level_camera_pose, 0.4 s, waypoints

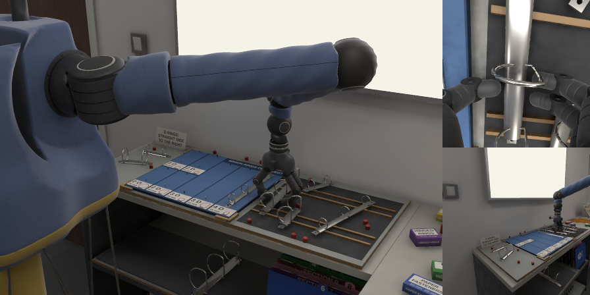R 174 799 1563, 0 100 0, 87 0 -50, 39, tips 0 -32 158, 15 30 160, -15 30 160. Base. Camera 1599, 0 36 93, 100 1 0
R544700641500600500587500450039t500500500i500500500m500500500 B500500500

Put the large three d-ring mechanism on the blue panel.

R544700641500600500587500450030t500505500i500495500m500495500
